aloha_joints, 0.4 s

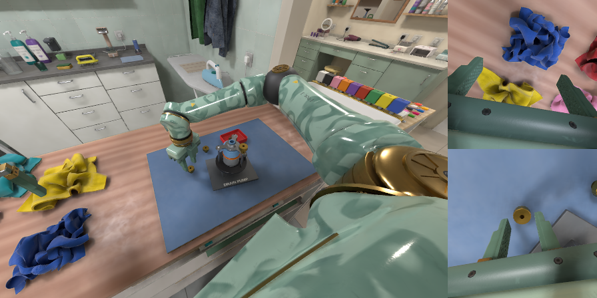R joints 99 37 -106 98 -118 89 16, 491 -177 63, 0 -1 -100, 33 -94 0, 37. L joints 109 41 -96 91 135 -112 86, 525 222 206, 0 0 -100, 0 100 0, 110. Torso joints 325. Base. Head -40 46. Camera 133 -52 512, 54 -44 -72, -64 -77 0
[1.901, 0.712, -1.671, 1.589, 2.359, -1.952, 1.509, 1.00, 1.719, 0.639, -1.858, 1.712, -2.052, 1.551, 0.282, 0.33, 0.325, 0.000, 0.000, 0.000, -0.691, 0.800]

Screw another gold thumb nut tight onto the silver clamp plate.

[1.901, 0.712, -1.671, 1.587, 2.359, -1.952, 1.508, 1.00, 1.690, 0.638, -1.863, 1.704, -2.068, 1.523, 0.296, 0.33, 0.325, 0.000, 0.000, 0.000, -0.691, 0.800]
